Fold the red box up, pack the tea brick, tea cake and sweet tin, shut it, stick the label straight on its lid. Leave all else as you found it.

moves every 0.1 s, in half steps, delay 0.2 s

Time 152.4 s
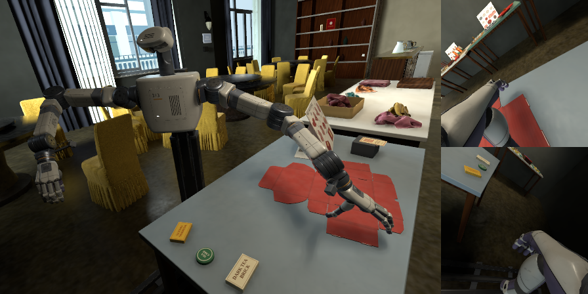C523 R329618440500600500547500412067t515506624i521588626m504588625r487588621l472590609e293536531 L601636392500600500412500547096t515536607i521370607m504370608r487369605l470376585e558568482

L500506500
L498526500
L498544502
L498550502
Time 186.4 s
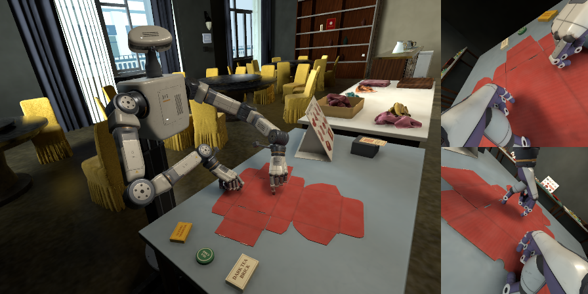C523 R503646467510599496591490460027t516517607i516576608m506543574r490540566l479539559e422608414 L550642463501600498524501597051t515501624i515412625m506456574r490460566l478461560e532582561

Lt500495501i500497500
R512508492 L501546504t500490501i500504500m500500499r500500499l501500499
Lt501484501i501512500m500500497r500500497l501500497
R512508492 Lt501476500i501519499
Lt501478500i501517499m500500497r500500497l501500497
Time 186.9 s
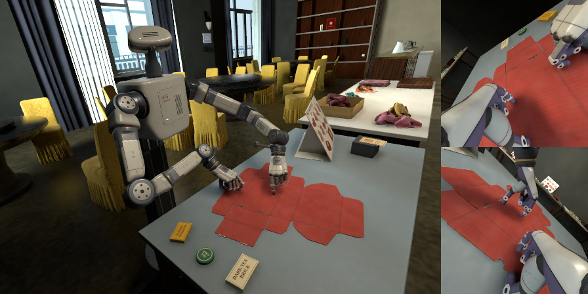C523 R503646467510599496591490460028t516517607i516576608m506543574r490540566l479539559e422608414 L550642463501600498524501597051t515500624i515412626m506456574r490460566l479461559e532582561

Lt501479500i501515499m500500497r500500497l501500497
Rt500502499 Lt501481500i501513500m500500497
Lt501484500i501509500m500500497r500500497l500500498
R511502494 L503548509t501487500i501508500m500500497r500499497l500500498
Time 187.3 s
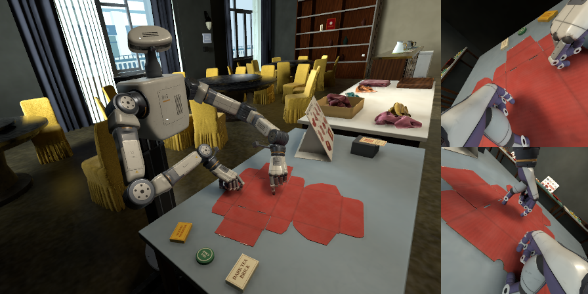C523 R503646467510599496591490460028t517516607i516576608m506543574r490540566l479539559e422608414 L550642462501600499524501597049t514499624i514414625m506456570r490460561l479461555e532582561

R511496494 L503550509t501489500i501505500m500500497l500500498
R511488494t500503499 Lt501492501i501503501m500500497r500499498l500499499
R511482494 L503550509t501493501i501501501m500499499r500498499
R516474493 Lt501494501i501500501m500500501r500499501l500499501
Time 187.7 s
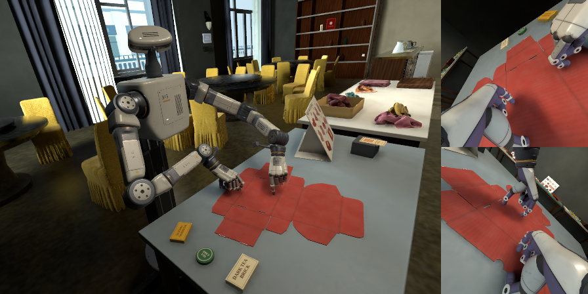C523 R503646467510599496591490460028t517516607i516576608m506543574r490540566l479539559e422608414 L550642462501600499524501597049t514499624i515413625m506456566r490460558l479461553e532582561

R520468489t499503498 Lt500495501i500499500m500500503r500500502l500500502
R525462486 Lt500496501m500500504r500501503l500500503
R531460483 Li500498500r500501503
R540460479500502500500e532480490 Lm500500503r500500503l501501502
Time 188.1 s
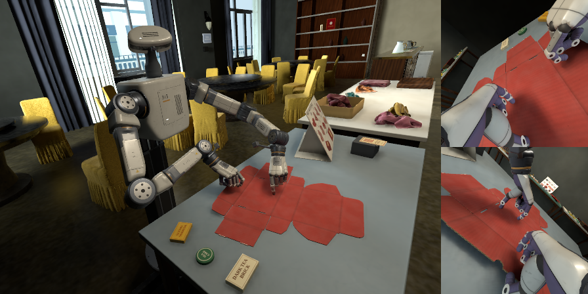C523 R504641466510599496591490460028t517516608i516576608m506543574r490540566l479539559e424607414 L550642462501600498524501597049t515499624i515413626m506456566r490459559l478460554e532582561

R549462474t499504497 Lt501497500l501501502
R559472468 Li501497500m500501502r500500502
R561484468
R561500466t500503498 Lm500500502l500500501
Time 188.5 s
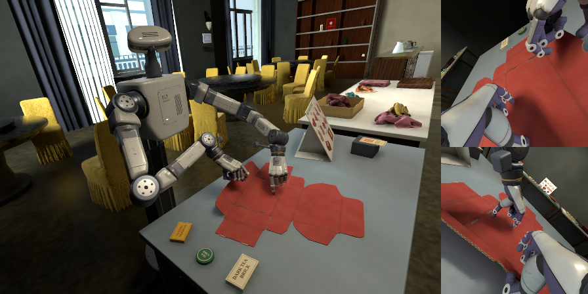C523 R510631463510599496591489460027t516518606i516576608m506543574r490540566l479539559e429604412 L550642462501600499524501597049t514498624i514413625m506456571r490459563l479461557e532582561

R559512466
R557518468498500498500t500500499 Lr500500501
R552518471499500496500t500499500
R547524474497500493500t500498500
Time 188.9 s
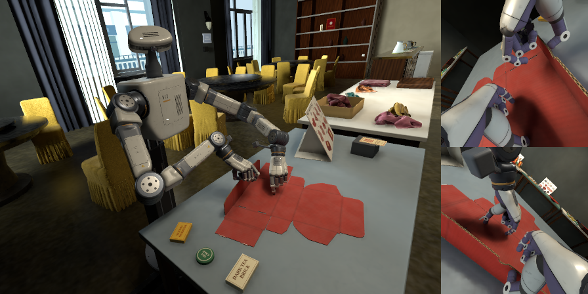C523 R520630457510599496591489460024t516521605i516576608m506543574r490540566l479539559e434601412 L550642462501600499524501597049t515499624i515413625m506456573r491459564l479461558e532582561

R541528477496500489500e500498498
R532530481496500491500t499498500
R525530484497500493500
R516522491t499498501
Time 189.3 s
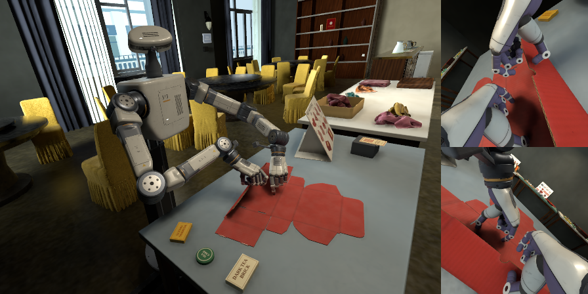C523 R528634453516599493590483460025t516520606i516576608m506543574r490540566l479539559e435601412 L550642463501600499524501597049t515498624i515413625m506456573r491459564l479461558e532582561

R509516494t500498501
hold
R507516493t500498500
hold
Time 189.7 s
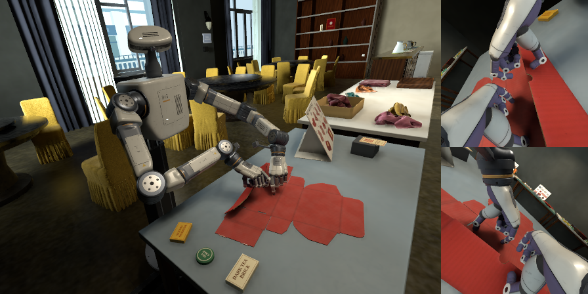C523 R530635452518598492590480460027t516518606i516576608m506543574r490540566l479539559e435601412 L550642463501600499524501597049t515498624i515413625m506456573r491459564l479461558e532582561

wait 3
Rt500498501
hold
hold
R491500503502500502500
R476486510501500504500
R464480518503500507500t501499500
R460484521503500509500
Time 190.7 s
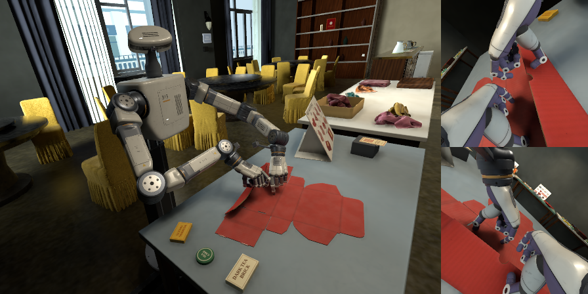C523 R529634452517598493590481460028t516516607i516576608m506543574r490540566l479539559e435601412 L550642463501600499524501597049t515498624i515413625m506456573r491459564l479461558e532582561

R459494523t500501500
R459504523t500501499
R462514522500498500500e478510498
R465518514499496496500t500501500e471506493
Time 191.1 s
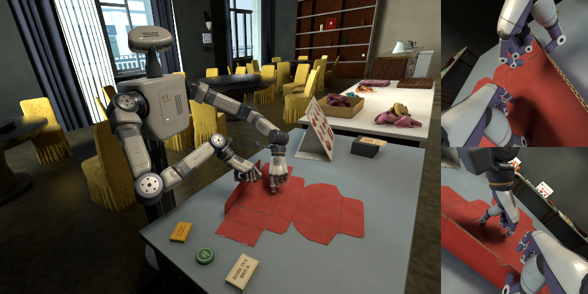C523 R520630457514599494590485460029t517516607i516576608m506543574r490540566l479539559e433602412 L550642462501600499524501597049t515499624i515413625m506456573r491459564l479461558e532582561

R468518484499486496500e449488466
R470514454500472498500e428464438
R469512435500466498500e416446426
R469512434500464498500
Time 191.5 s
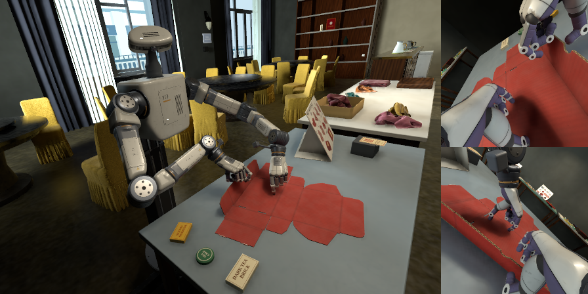C523 R511633459517598494592482464028t517517607i516576608m506543574r490540566l479539559e425602409 L550642463501600499524501597049t515498624i515413625m506456573r491459564l479461558e532582561

R469512434500464498500
R469510434500464498500
R469512434502464500500
R475512437502466500500
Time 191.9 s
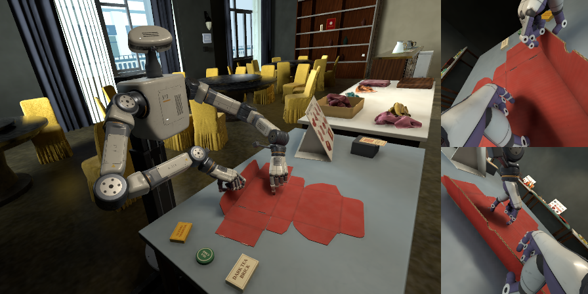C523 R503634446520598497597480489027t516517607i516576608m506543574r490540566l479539559e408590395 L550642462501600499524501597049t515499624i515413625m506456573r491459564l479461558e532582561

R500504445502466500500
R528496458502466500500
R548492472502464500500
R556492484502464500500
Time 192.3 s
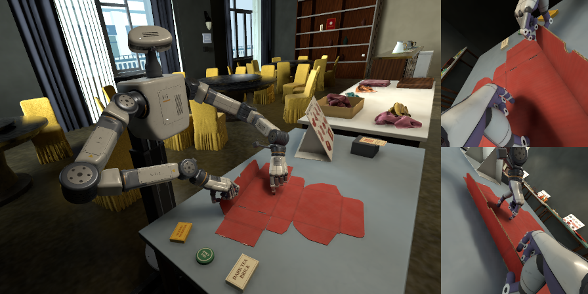C523 R498635434520598503597479515027t516517607i516576608m506543574r490540566l479539559e396575387 L550642462501600499524501597049t515499624i515413625m506456573r491459564l479461558e532582561

R560492497500464500500e574452487
R561492509500462502500t499501499e582460494
R559494523500462502500e577474502
R552496536502462502500e567498510
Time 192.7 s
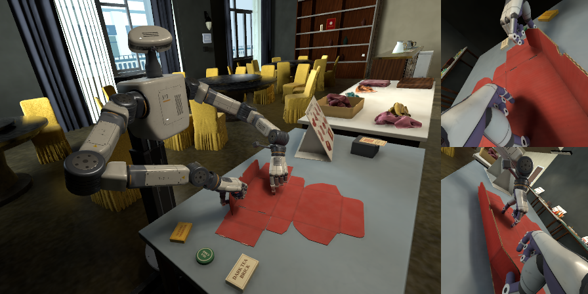C523 R507633431520598508590479539028t517517607i516576608m506543574r490540566l479539559e407565383 L550642462501600499524501597049t515499624i515413625m506456573r491459564l479461558e532582561

R540500548502462500500e558518517
R531502556502462500500
R516508558500464500500
R506510556500466502500
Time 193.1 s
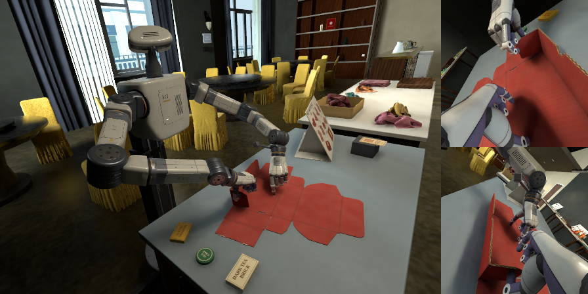C523 R517631439516598513575479562027t516517607i516576608m506543574r490540566l479539559e422564385 L550642462501600499524501597049t515499624i515413625m506456573r491459564l479461558e532582561

R495512548500472502500
R491512539502476500500
R488512530502482500500
R490510521500488502500
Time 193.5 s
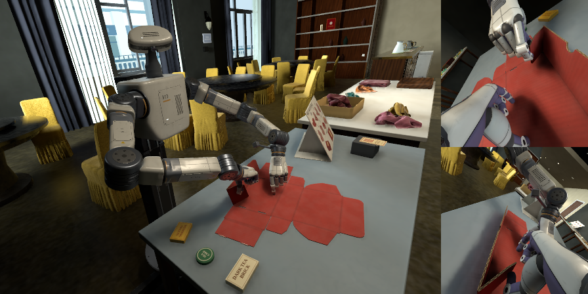C523 R517631451513598516558480579027t516518606i516576608m506543574r490540566l479539559e430568389 L550642462501600499524501597049t515499624i515413625m506456573r491459564l479461558e532582561

R496508509500494502500
hold
hold
R507506497t501499500
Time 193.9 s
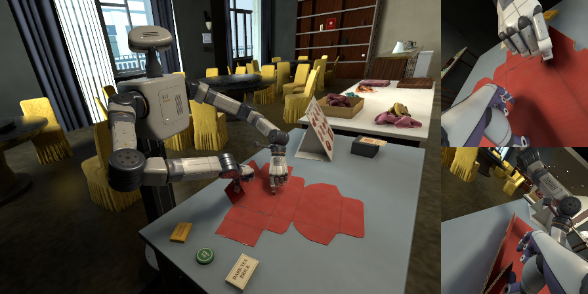C523 R514633456511598517550480584027t516518606i516576608m506543574r490540566l479539559e431570390 L550642462501600499524501597049t515499624i515413625m506456573r491459564l479461558e532582561

hold
hold
hold
hold
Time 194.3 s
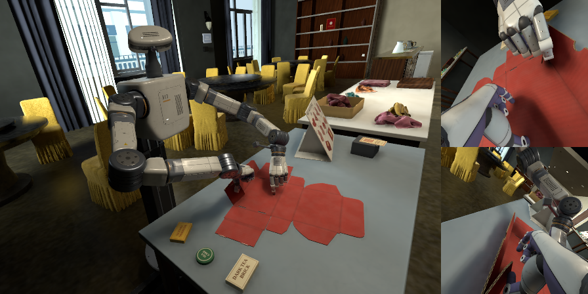C523 R514633457511598518550479584027t516518606i516576608m506543574r490540566l479539559e431570390 L550642462501600499524501597049t515499624i515413625m506456573r491459564l479461558e532582561

hold
hold
hold
R509508496
R511510494
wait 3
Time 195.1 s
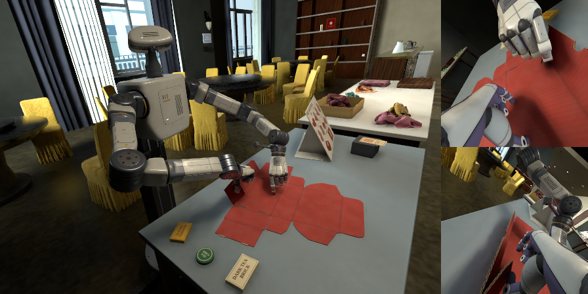C523 R515633456511598518550479584027t516517606i516576608m506543574r490540566l479539559e431571390 L550642462501600499524501597049t515499624i515413625m506456573r491459564l479461558e532582561

R520500477500510500500e499490496
R530498457500522500500e494482491
R525498450502526500500
R514500454502524502500
R510500457500522502500
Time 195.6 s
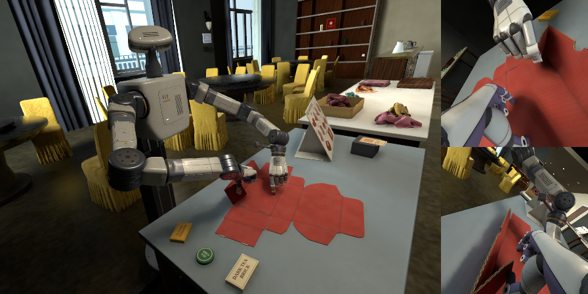C523 R518633452512598517556479580027t516517606i516576608m506543574r490540566l479539559e430569389 L550642462501600499524501597049t515499624i515413625m506456573r491459564l479461558e532582561

R507502459500522500500
R503504462500522500500
R495504462500522500500
R492504466500520500500
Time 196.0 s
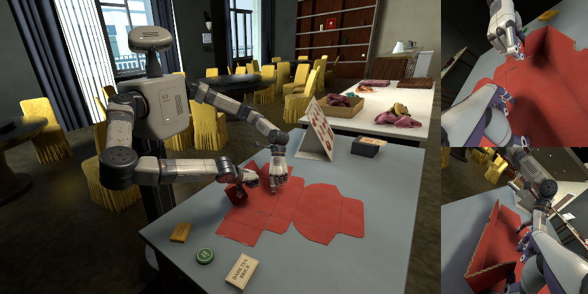C523 R519632443515598515569479569027t516517606i516576608m506543574r490540566l479539559e426566387 L550642462501600499524501597049t515499624i515413625m506456573r491459564l479461558e532582561

R497506463502520502500
R533508451499514504500
R570510437497508504500e541504511
R584512430497504506500
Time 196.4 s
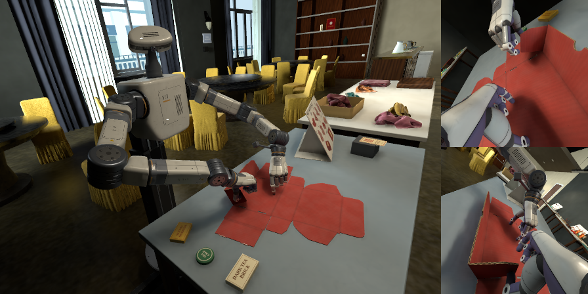C523 R517632437517598512578479559027t516517606i516576608m506543574r490540566l479539559e420564384 L550642462501600499524501597049t515499624i515413625m506456573r491459564l479461558e532582561

R577514424497500506500
R564514418497496508500
R550516412495494507500
R545516409495494507500
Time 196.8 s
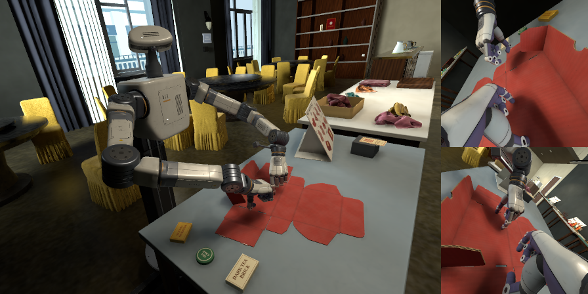C523 R531633422514598510581483555027t517517606i516576608m506543574r490540566l479539559e430566388 L550642462501600499524501597049t515499624i515413625m506456573r491459564l479461558e532582561

R540516412495494507500
R526512446
R514508478498498502500
hold
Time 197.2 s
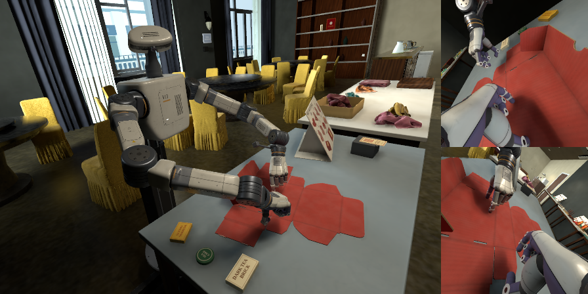C523 R539635404509599507579489560027t517517606i516576608m506543574r490540566l479539559e441570394 L550642462501600499524501597049t515499624i515413625m506456573r491459564l479461558e532582561

hold
hold
hold
R505508495
hold
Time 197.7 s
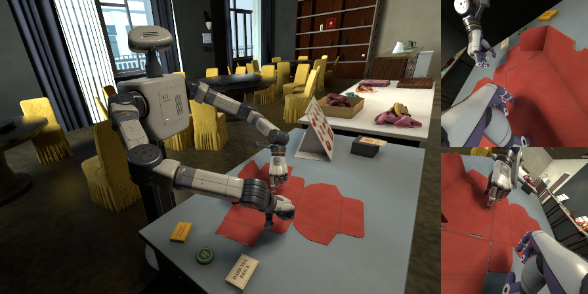C523 R540635402508599506579489561027t517517606i516576608m506543574r490540566l479539559e443570395 L550642462501600499524501597049t515499624i515413625m506456573r491459564l479461558e532582561

hold
hold
R507530495
R505550495e510516512
R505556497
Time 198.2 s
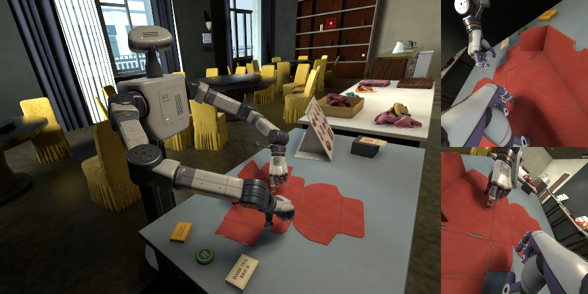C523 R540635401508599506579490560027t517517606i516576608m506543574r490540566l479539559e442570395 L550642462501600499524501597049t515499624i515413625m506456573r491459564l479461558e532582561

R505548497
R505538497
R506530499
R511518506
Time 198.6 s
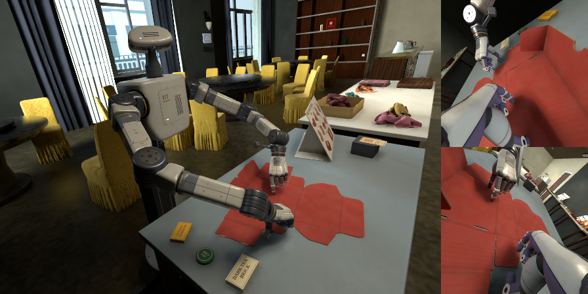C523 R540644401508599506579490560027t517517606i516576608m506543574r490540566l479539559e445574398 L550642462501600499524501597049t515499624i515413625m506456573r491459564l479461558e532582561

R512514512
R515514517
R516514515
hold
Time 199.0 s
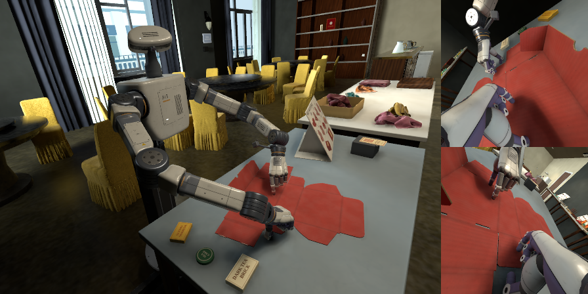C523 R540646402508599506579490560027t516517606i516576608m506543574r490540566l479539559e446575399 L550642462501600499524501597049t515499624i515413625m506456573r491459564l479461558e532582561

Rt500501500
R508514503
hold
hold
R509514506t501501500
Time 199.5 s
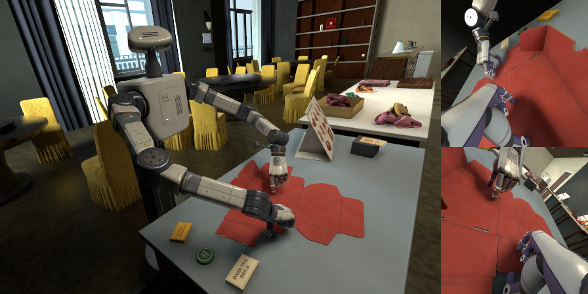C523 R541646404508600506579490560028t516517607i516576608m506543574r490540566l479539559e446575400 L550642462501600499524501597049t515499624i515413625m506456573r491459564l479461558e532582561

R511514508
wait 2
R511508506t501502499 L501546508
R509502504 L501542508
R511496504
R511486506t501503499
R511476508
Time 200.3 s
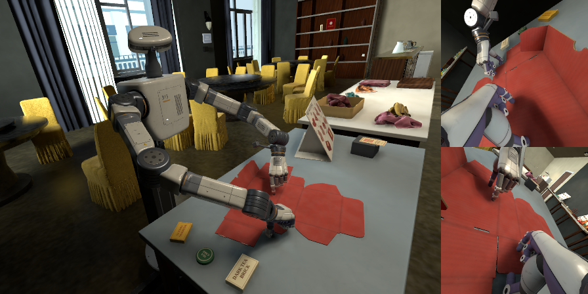C523 R541646404508600506579490561028t516516607i516576608m506543574r490540566l479539559e446575399 L550642462501600499524501597049t515499624i515413625m506456573r491459564l479461558e532582561

R512472512t501503498
R515470517e500476490 L501542508
R520466524t502503498
R525466533
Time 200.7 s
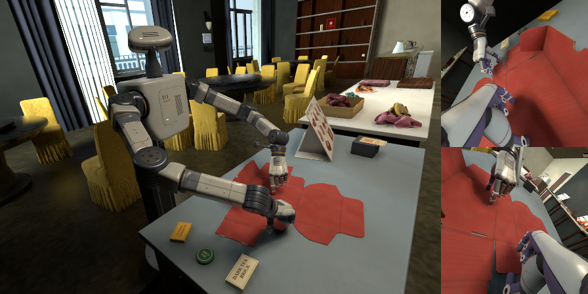C523 R542641404508599506579490560028t516516607i516576608m506543574r490540566l479539559e445573398 L550642462501600499524501597049t515499624i515413625m506456573r491459564l479461558e532582561

R529470542t501504499
R532482548
R535494553
R534510551t500502499
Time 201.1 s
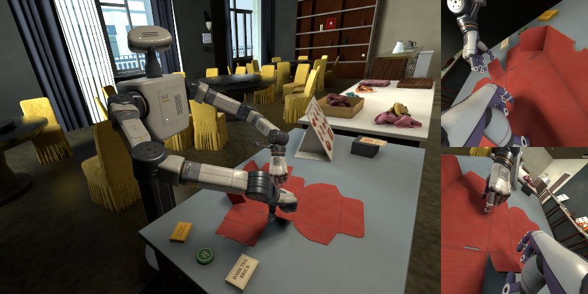C523 R544632409508599506579490560027t517518606i516576608m506543574r490540566l479539559e446568396 L550642463501600499524501597049t515498624i515413625m506456573r491459564l479461558e532582561

R532524548t499500500
R531534544502500498500e521512520
R529536542505500497500t498497501e521516520
R528526538505500493500t499498501e515520519
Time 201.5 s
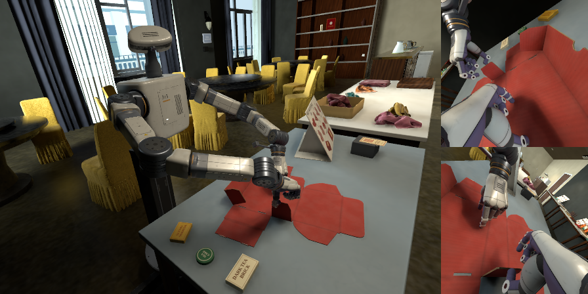C523 R550629420508599506579490561023t518521605i516576608m506543574r490540566l479539559e451566399 L550642463501600499524501597048t514497624i515412625m506456573r491459564l479461558e532582561

R524532535508500491500t499498501e509530520
R521538528508500491500t500498501e504534521
R516542521508500491500e503534519
R512540512506500491500
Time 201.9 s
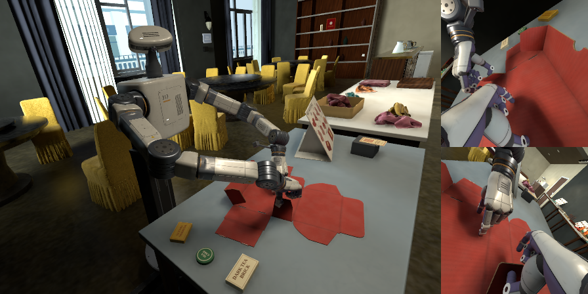C523 R555635429513599510578484560026t516518606i516576608m506543574r490540566l479539559e454571403 L550642463501600499524501597049t515498624i515412625m506456573r491459564l479461558e532582561

R509534506505500493500t500499500
R508520501
R506512499
hold
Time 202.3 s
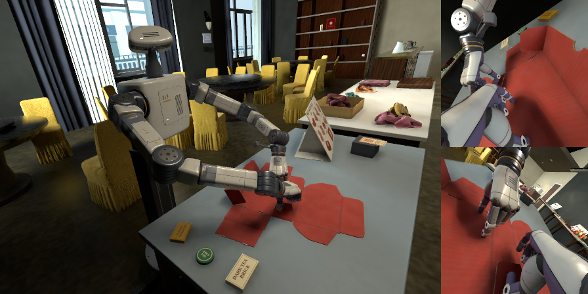C523 R557642432519597514577477559028t516517607i516576608m506543574r490540566l479539559e454577407 L550642463501600499524501597049t515498624i515412625m506456573r491459564l479461558e532582561

R505506497502500500500
hold
hold
Rt500501500
